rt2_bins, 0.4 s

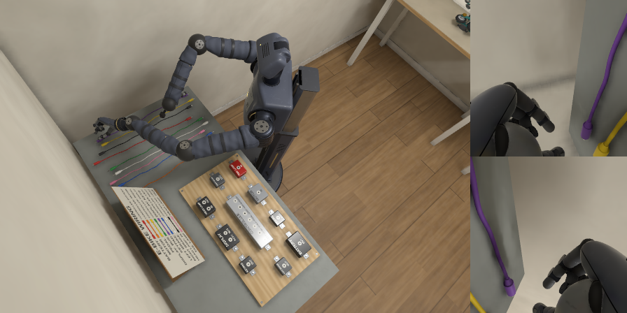R 460 -135 56, -61 -56 -56, 66 -75 3, 10, tips 15 29 124, 15 64 125, 6 44 74, -10 40 66, -21 39 60. L 832 198 56, 63 53 -56, -65 76 -2, 10, tips 15 -29 125, 15 -64 125, 6 -44 74, -10 -40 66, -22 -39 59. Base. Camera 282 922 1448, -8 -44 -89, -99 -6 12

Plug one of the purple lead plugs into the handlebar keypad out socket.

0 127 128 127 128 128 128 229 128 128 128 128 128 128 128 128 128 128 128 128 128 128 128 128 129 127 128 128 128 228 128 128 128 128 128 128 128 128 128 128 128 128 128 128 128 128 128 128
